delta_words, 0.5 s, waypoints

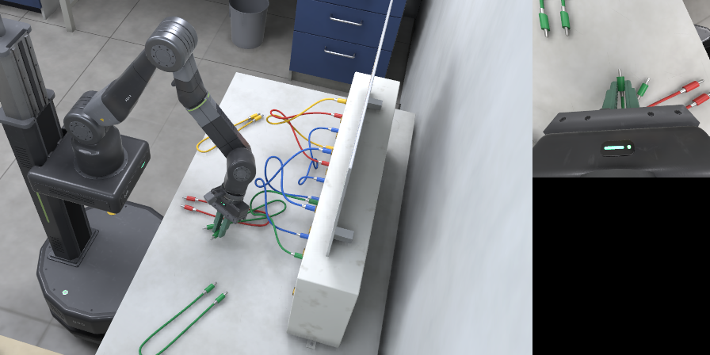R -51 1349 941, -25 93 -28, -74 1 67, 13. Base. Camera 2190, 5 76 65, 100 -6 0

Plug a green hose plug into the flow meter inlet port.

R left 65 up 63 away 17 ccw 14 close 12 B500500500
